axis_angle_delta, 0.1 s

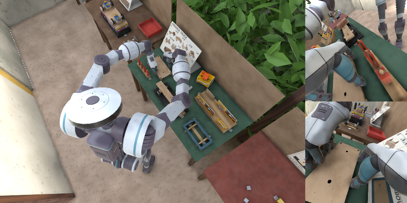R 855 -83 32, -17 16 -97, 69 73 0, 57, tips 17 5 155, 20 111 156, 9 54 88. L 756 10 31, 3 -3 -100, 69 73 0, 61, tips 27 -1 155, 24 -113 156, 9 -53 90. Base. Camera -184 -426 1574, 37 20 -91, 30 -95 -9

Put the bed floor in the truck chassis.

right position: -0.3 0.4 0.5; rotation: 0.70 0.29 0.65 0.4; gripper: 5.6; thumb: 0.5 0.0 0.0; index: 0.2 0.0 0.0; middle: 0.0 0.0 -0.4
left position: 0.1 -0.2 0.7; rotation: -0.96 -0.27 0.02 0.3; gripper: 5.5; thumb: -0.5 -0.4 0.0; index: -0.2 0.3 0.0; middle: 0.0 0.0 -0.4
base: 0.0 0.0 0.0
